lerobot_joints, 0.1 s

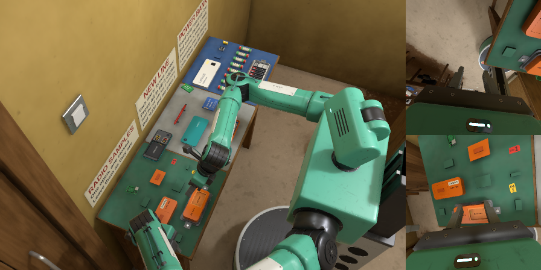R joints 78 10 -81 112 -119 90 101, 485 115 82, 32 24 -92, 0 -97 -25, 51. L joints -42 131 24 113 123 -76 -144, 440 367 81, -38 4 -92, 0 -100 -4, 46. Torso joints 549. Base. Camera 232 625 1240, 22 -52 -82, -92 -39 0
{"right_j1.pos": 78.4, "right_j2.pos": 9.7, "right_j3.pos": -80.9, "right_j4.pos": 111.6, "right_j5.pos": -119.2, "right_j6.pos": 89.9, "right_j7.pos": 100.6, "right_grip.pos": 46, "left_j1.pos": -42.3, "left_j2.pos": 130.8, "left_j3.pos": 24.1, "left_j4.pos": 113.3, "left_j5.pos": 123.1, "left_j6.pos": -75.9, "left_j7.pos": -144.1, "left_grip.pos": 42, "t1.pos": 548.9, "forward.pos": 0.0, "left.pos": 0.0, "turn_left.pos": 0.0}

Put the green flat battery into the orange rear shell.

{"right_j1.pos": 77.6, "right_j2.pos": 17.9, "right_j3.pos": -79.3, "right_j4.pos": 114.7, "right_j5.pos": -118.9, "right_j6.pos": 87.7, "right_j7.pos": 97.3, "right_grip.pos": 40, "left_j1.pos": -42.3, "left_j2.pos": 130.7, "left_j3.pos": 24.1, "left_j4.pos": 113.3, "left_j5.pos": 123.0, "left_j6.pos": -75.9, "left_j7.pos": -144.1, "left_grip.pos": 42, "t1.pos": 548.9, "forward.pos": -0.1, "left.pos": -0.1, "turn_left.pos": 0.0}
